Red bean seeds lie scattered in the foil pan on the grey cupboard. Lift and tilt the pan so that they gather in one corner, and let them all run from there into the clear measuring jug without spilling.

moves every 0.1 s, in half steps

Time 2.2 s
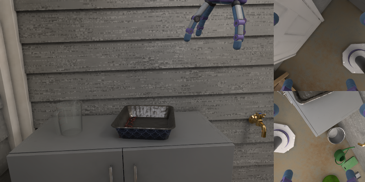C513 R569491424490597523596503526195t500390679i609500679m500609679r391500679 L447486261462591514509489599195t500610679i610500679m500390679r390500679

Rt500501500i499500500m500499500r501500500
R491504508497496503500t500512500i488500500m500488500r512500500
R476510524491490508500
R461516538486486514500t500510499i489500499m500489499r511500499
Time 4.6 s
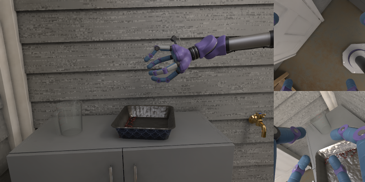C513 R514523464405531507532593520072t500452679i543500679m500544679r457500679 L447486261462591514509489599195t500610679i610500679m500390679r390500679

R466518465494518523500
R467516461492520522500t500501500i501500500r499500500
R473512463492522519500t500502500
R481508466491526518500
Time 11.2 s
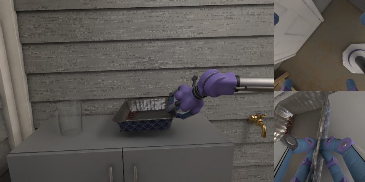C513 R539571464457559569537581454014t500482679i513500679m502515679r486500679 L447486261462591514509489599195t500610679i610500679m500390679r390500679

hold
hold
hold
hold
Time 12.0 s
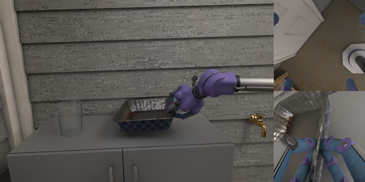C513 R539571464457559568537581454014t500482679i513500679m502515679r486500679 L447486261462591514509489599195t500610679i610500679m500390679r390500679

R479490494494500513500
R468484489492500519500
R460478489491500524500
R452470487489500530500
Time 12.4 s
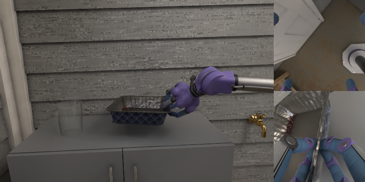C513 R532567462449556565525582449014t500482679i513500679m502515679r486500679 L447486261462591514509489599195t500610679i610500679m500390679r390500679

R445468482486500533500
R441466481486500533500
R441464481488498531500
R440462482490498525500
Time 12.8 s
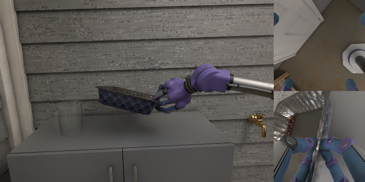C513 R519559457437550560507580441014t500482679i513501679m502515679r486499679 L447486261462591514509489599195t500610679i610500679m500390679r390500679

R440464482492496519500
R438464481493492515500
R441464481494488513500
R441464481496484512500
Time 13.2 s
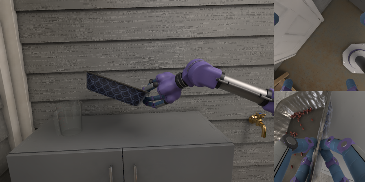C513 R506552453428546553503578437014t500482679i513501679m502515679r486499679 L447486261461591514509489599195t500610679i610500679m500390679r390500679

R440464482496478512500
R440464482494474511500
R441466483494472511500
R440468485494470511500
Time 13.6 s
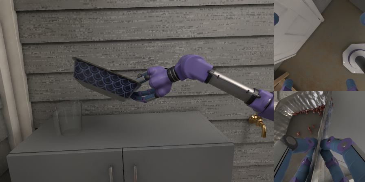C513 R492544449417542536510575435014t500482679i513501679m501515679r485499679 L447486261461591514509489599195t500610679i610500679m500390679r390500679

R440470485492466509500
R440470485492464509500
R440472485492464509500
R440474485491464508500
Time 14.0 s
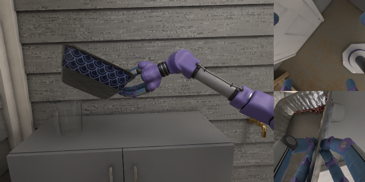C513 R479538445408538511522572435013t500482679i513501679m501515679r485499679 L447486261461591514509489599195t500610679i610500679m500390679r390500679

R440476488489464507500
R440478488489464507500
R439480487489464507500
R439484487488466506500
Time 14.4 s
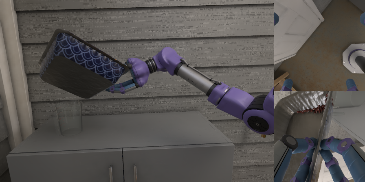C513 R468534441407534487535569437013t500482679i513501679m501515679r485499679 L447486261461591514509489599195t500610679i610500679m500390679r390500679

R440488488486470504500
R442494486485474503500
R443500488483478505500i499498499
R448506488485486503500
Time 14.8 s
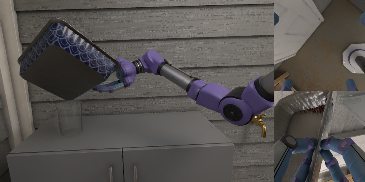C513 R454533437411527462546563437013t500482679i514501679m501515679r485499679 L447486261461591514509489599195t500610679i610500679m500390679r390500679

R455512489487492503500
R465516492490498502500
R473518496490500502500
R486512499
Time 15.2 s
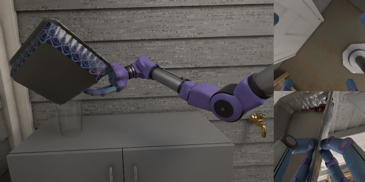C513 R447536436412523458547558434013t500482679i514501679m501515679r485499679 L447486261462591514509489599195t500610679i610500679m500390679r390500679

hold
hold
hold
hold
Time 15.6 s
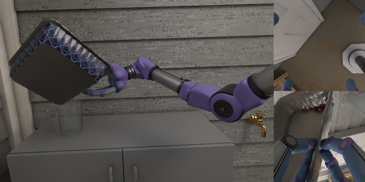C513 R446536436412523459547558434013t500482679i514501679m501515679r485499679 L447486261462591514509489599195t500610679i610500679m500390679r390500679

R500500500
hold
hold
R499500502494502501500
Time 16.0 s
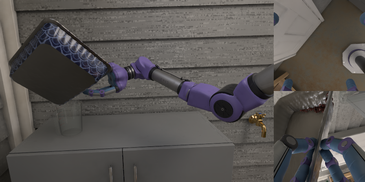C513 R446536436412523459546558433013t500482679i514501679m501515679r485499679 L447486261462591514509489599195t500610679i610500679m500390679r390500679

R497502500490506502500
R497502500486506504500
R497502500485506506500
R497502503487506507500
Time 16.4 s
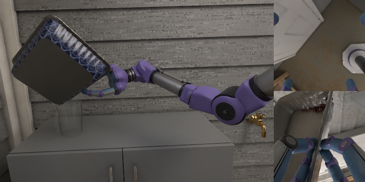C513 R446536436410517461542552426013t500482679i514501679m501515679r485499679 L447486261462591514509489599195t500610679i610500679m500390679r390500679

R497502503487506507500
R497500503485506506500
R497498503485506503500
R496492505483504502500
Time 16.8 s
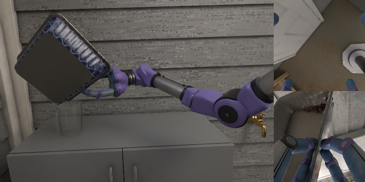C513 R445536437408510463537545419013t500482679i514501679m501515679r485499679 L447486261462591514509489599195t500610679i610500679m500390679r390500679

R497488507484502500500
R497486510486502499500
R497484510485500496500
R496484512484500495500r502502499
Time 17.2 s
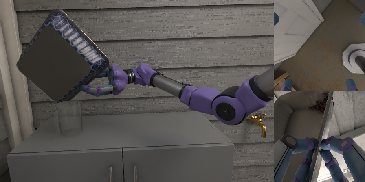C513 R444532439408507463538535414013t500482679i514501679m501515679r485499679 L447486261462591514509489599195t500610679i610500679m500390679r390500679

R496484512485500493500
R497484513485498493500
R496484515485498493500
R496484515487500494500
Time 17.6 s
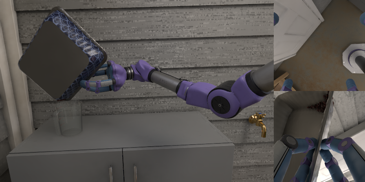C513 R443529442408508461540523411012t500483679i514501679m500515679r485499679 L447486261462591514509489599195t500610679i610500679m500390679r390500679

R494488513487500494500
R496488515485500496500
R496490515484502497500
R498492512484504500500
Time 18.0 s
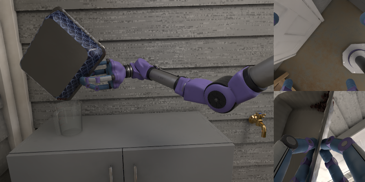C513 R443527445408506461540512409012t500483679i514501679m500515679r485499679 L447486261462591514509489599195t500610679i610500679m500390679r390500679

R498496509484506500500
R498498509485506503500
R498496509485506503500
R501498508485506503500r503502498
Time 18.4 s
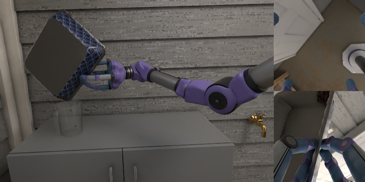C513 R442526447407501464536502407012t500483678i514501679m500514679r485499680 L447486261462591514509489599195t500610679i610500679m500390679r390500679

R501498508486506504500
R501498508486508504500
R501498508485506503500i498499499m500499499r503501499
R501500508485506503500
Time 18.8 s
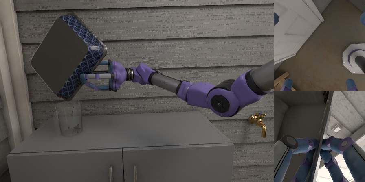C513 R442525449405495469532492405011t500483678i514501679m500514678r485499679 L447486261462591514509489599195t500610679i610500679m500390679r390500679

R501500508486506504500
R501502506487504503500
R501500506489504504500
R500500503493502502500
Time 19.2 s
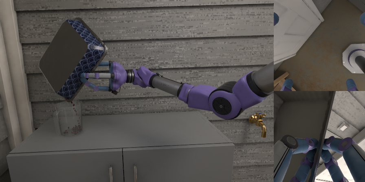C513 R442525450404490472529485406011t500483678i514501679m500514678r485499680 L447486261462591514509489599195t500610679i610500679m500390679r390500679

hold
R500500500
hold
hold
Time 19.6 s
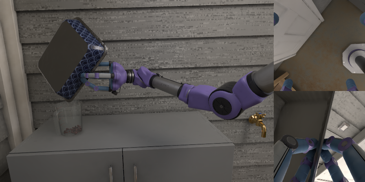C513 R442525450404490472529484406011t500483678i514501679m500514678r485499680 L447486261462591514509489599195t500610679i610500679m500390679r390500679

hold
hold
hold
hold
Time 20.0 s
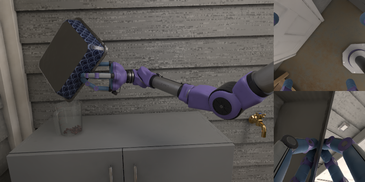C513 R442525450404490472529484406011t500483678i514501679m500514678r485499680 L447486261462591514509489599195t500610679i610500679m500390679r390500679

hold
hold
hold
hold
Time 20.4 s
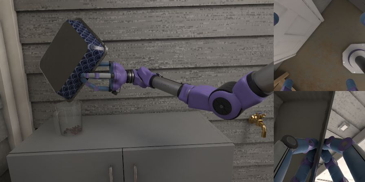C513 R442525450404490472529484406011t500483678i514501679m500514678r485499680 L447486261462591514509489599195t500610679i610500679m500390679r390500679

hold
hold
hold
hold
